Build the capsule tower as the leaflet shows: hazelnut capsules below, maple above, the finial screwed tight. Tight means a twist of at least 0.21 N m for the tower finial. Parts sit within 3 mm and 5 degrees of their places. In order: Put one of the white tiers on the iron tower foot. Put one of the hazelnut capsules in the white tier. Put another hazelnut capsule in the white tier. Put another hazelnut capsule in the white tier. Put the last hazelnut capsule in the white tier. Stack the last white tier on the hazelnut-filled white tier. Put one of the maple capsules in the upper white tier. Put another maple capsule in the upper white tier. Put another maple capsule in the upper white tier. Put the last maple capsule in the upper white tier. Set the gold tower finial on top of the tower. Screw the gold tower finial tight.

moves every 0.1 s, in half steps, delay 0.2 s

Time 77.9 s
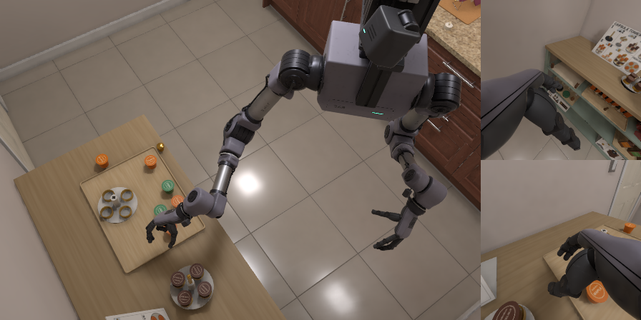C560 R439871380481579441405500531056t514511624i524582625m505583625r489540566l473537559e508835474 L624852385430569516499477597096t515512623i526395624m505394625r484394622l460398603e658844478

B508460452
B510451442
B510449440
R498500500 B509455448
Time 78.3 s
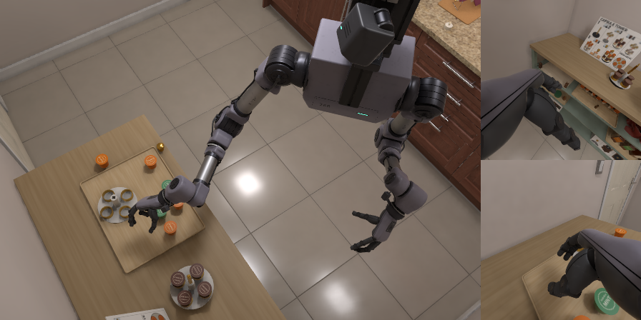C560 R416871398474579444409500542056t514511624i524582625m505583625r489540566l473537559e497836482 L601852384432569523509477597096t515512623i526395624m505394625r484394622l460398603e647844473

B507466460
B504481477
hold
hold
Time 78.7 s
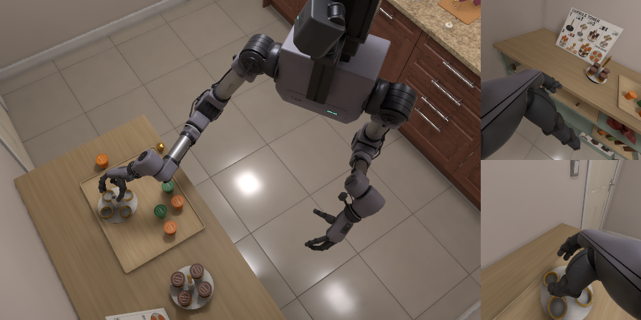C560 R387871427466579448416500554056t514511624i524583625m505583625r489540566l473537559e479836500 L568852386436569533523477594096t515512623i526395624m505394625r484394622l460398603e625845467

hold
hold
hold
hold
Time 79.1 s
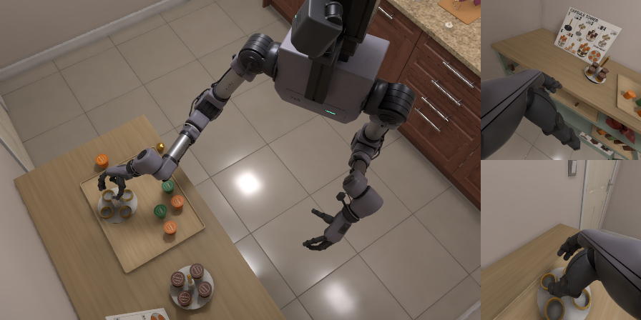C560 R388871427466579448416500554056t514511624i524582625m505583625r489540566l473537559e478836501 L568852386436569533523477594096t515512623i526395624m505394625r484394622l460398603e624844467

R500514504t501502500i500498500m500499500
R500530508t501506500i500495500m500495500
R502542508
R502544502500502500500i500496500m500495500
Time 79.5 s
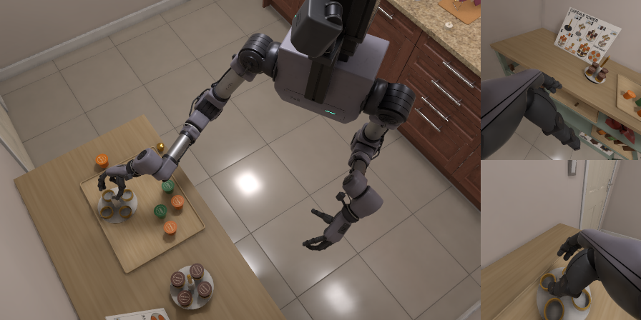C560 R388873428466579448416500555055t515512624i524582625m505582625r489540566l473537559e478836501 L568852386436569533523477594096t515512623i526395624m505394625r484394622l460398603e624844467

R502544500t500503500i500499500m500499500
R500542500t500507500i500496500m500497500r500500498l500500499
R500540502t500499500i500500501m500500501r500499500l500500501
R500530500t500504500i500497500m500497500r500500499l500500499
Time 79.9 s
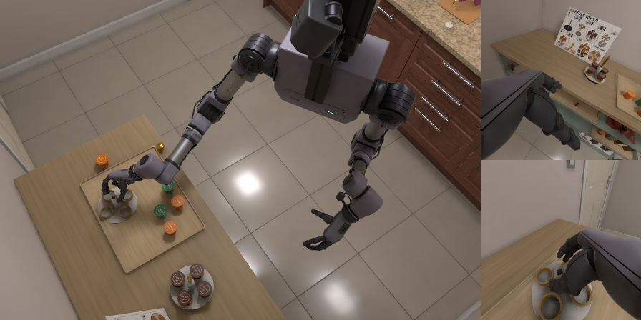C560 R388882429466579449417500555045t515518624i523577625m505577625r489540566l473537559e481837499 L568852386436569533523477594096t515512623i526395624m505394625r484394622l460398603e624844467

R500516500t500497500i500501500m500501500r500500501l500500501
hold
Rm500501500
R500500500
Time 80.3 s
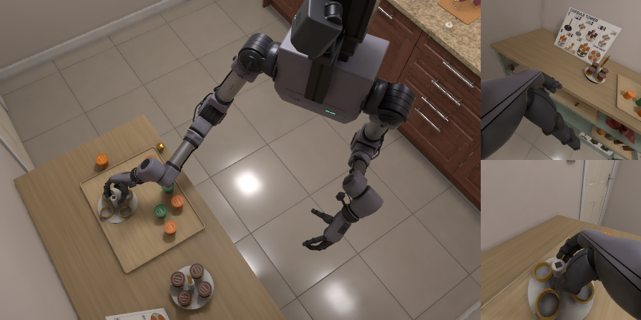C560 R388888429466579449417500555041t515519624i523576625m505576625r489540565l473537559e482838497 L568852386436569533523477594096t515512623i526395624m505394625r484394622l460398603e624844467

Rt500501500i500498500m500498500
Rt500505500i499494500m500495500
Rt500508500i499491500m500492500
Rt500511500i499490500m500490500
Rt500510500i499489500m500489500
Rt500509500i499494500m500495500
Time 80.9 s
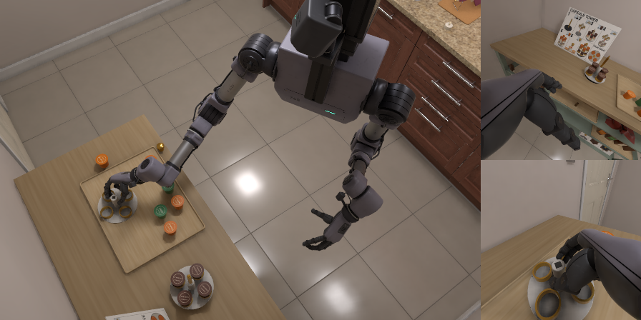C560 R388888429466579449417500555035t515522624i523571625m505572625r489540566l473537560e482838497 L568852386436569533523477594096t515512623i526395624m505394625r484394622l460398603e624844467

Rt500498500m500499500
Rt501508497i500495498m500496497r500500499l500500499
Rt502519493i499490496m500490495r500500497l500500497
Rt503528490i499487495m500487494
R500494500r500500497
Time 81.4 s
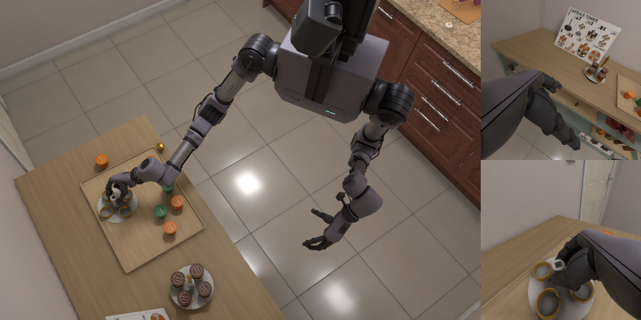C560 R388888429466579449417500555022t515527624i522563626m505564625r489540566l473537560e482838497 L568852386436569533523477594096t515512623i526395624m505394625r484394622l460398603e624844467

R500472500i499487496r500500497l500500498
R500444500l500500498
R500414498500496500500r500500497l500500498
R502394496500494498500i499486495r500501497l500500498
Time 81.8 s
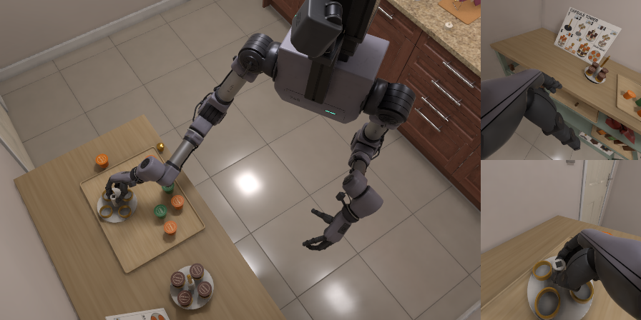C560 R388885429466579449417500555018t515529624i522562625m505563624r489540562l473537557e481837498 L568852386436569533523477594096t515512623i526395624m505394625r484394622l460398603e624845467

R506386490500492498500
R512388482500492500500r500501498l500501498
R523396471500492500500
R535400459500492500500r500501498l500501498
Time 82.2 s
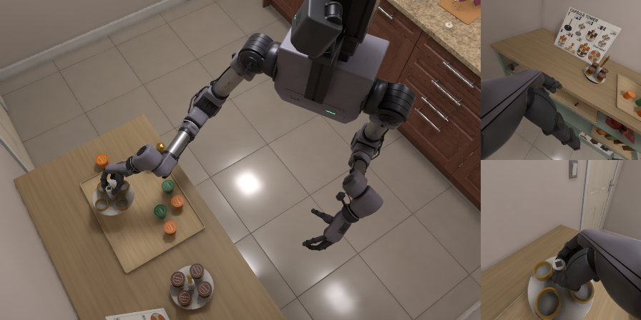C560 R389864428468579447415500552018t515530624i522562625m505563624r488541558l473537554e476834504 L568852386436569533523477594096t515512623i526395624m505394625r484394622l460398603e624844467

R545414447500492500500
R556428438500490500500
R564448428500490500500r500501499l500501499
R568462424500492500500
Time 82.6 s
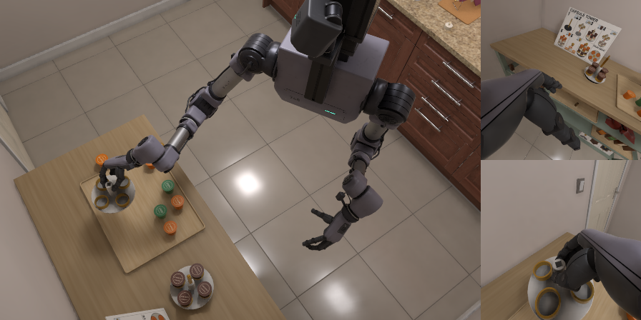C560 R396843419471579446412500547018t515529624i522562625m505563624r488542556l473539552e474833499 L568852386436569533523477594096t515512623i526395624m505394625r484394622l460398603e624844467

R562478430500494500500
R548490445500494500500
R527498471
hold
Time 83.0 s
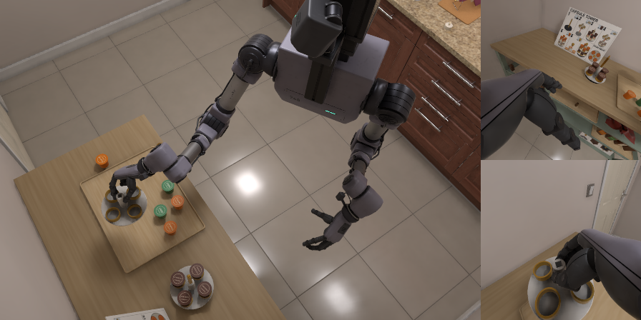C560 R410835404474579444409500542018t515529624i522562625m505563624r488543555l472539551e485837480 L568852386436569533523477594096t515512623i526395624m505394625r484394622l460398603e624844467

hold
hold
B500501501
B501509511
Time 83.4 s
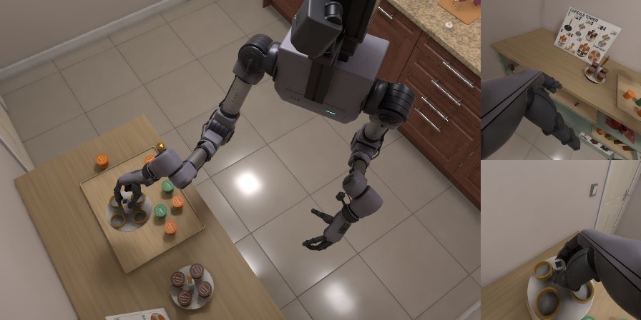C560 R413834400475579444409500541018t515529624i522562625m505563624r488543555l472539551e489838475 L568852386436569533523477594096t515512623i526395624m505394625r484394622l460398603e624844467

B503522527
B505535544
B506545555
B506549560
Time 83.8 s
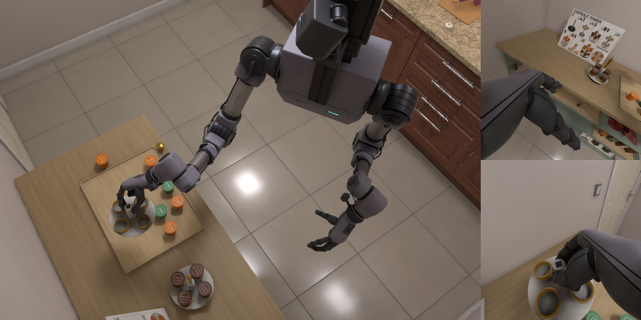C560 R419834392477579443407500537018t515529624i522562625m505563624r488543555l472539551e493838470 L575852384435569531520477595096t515512623i526395624m505394625r484394622l460398603e628844466

B506544555
B505535545
B503522528
hold
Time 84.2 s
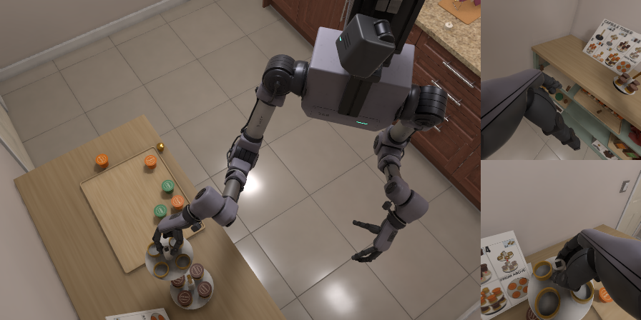C560 R455835356487579440402500521018t515529624i522562625m505563624r488543555l472539551e513838446 L610852375430569519503477597096t515512623i526395624m505394625r484394622l460398603e648844465

hold
Rm500489496l500501500
hold
hold
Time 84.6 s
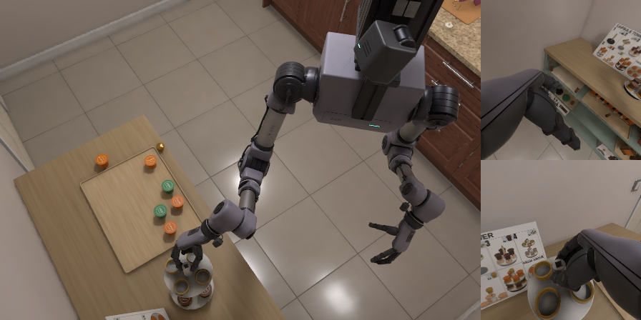C560 R466835347490579439401500516018t515529624i522562625m505563624r488543555l472539551e520838439 L619852373429569516499477597096t515512623i526395624m505394625r484394622l460398603e653844466

hold
R502514500502500500500
R504530500
R504538500504498500500
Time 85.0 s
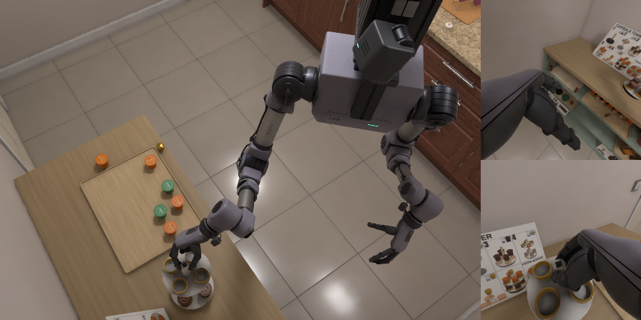C560 R465834348490579439401500516018t515529624i522562625m505563625r488543555l472540551e519838440 L619852373430569516499477597096t515512623i526395624m505394625r484394622l460398603e653844466

R500540500504498502500
R498536498
R500532500
R500526500
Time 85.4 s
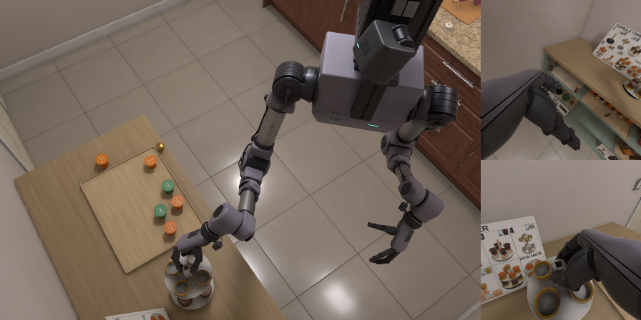C560 R466842348490580441401499515018t515529624i522562625m505563625r488543555l472540551e521839442 L619852373430569516499477597096t515512623i526395624m505394625r484394622l460398603e653844466

R500526500
R500526500
R500524500
R500516502
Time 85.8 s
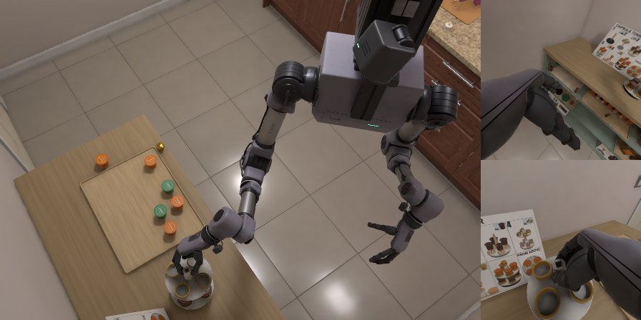C560 R466849347490580441401499515018t515529624i522562625m505563625r488543555l472540551e523840444 L619852373430569516499477597096t515512623i526395624m505394625r484394622l460398603e653844466

hold
hold
hold
hold
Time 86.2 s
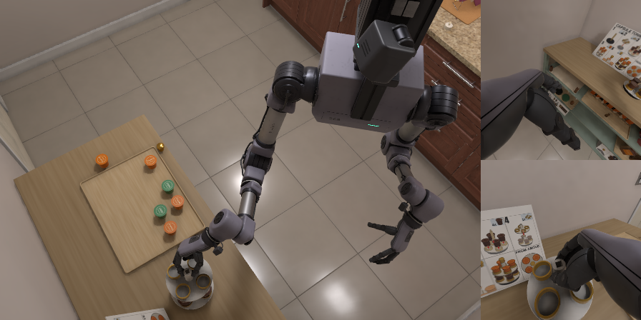C560 R466852348490580441401499515018t515529624i522562625m505563625r488543555l472540551e523841445 L619852373430569516499477597096t515512623i526395624m505394625r484394622l460398603e653844466

hold
hold
R498498500
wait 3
R500518500
R500538500
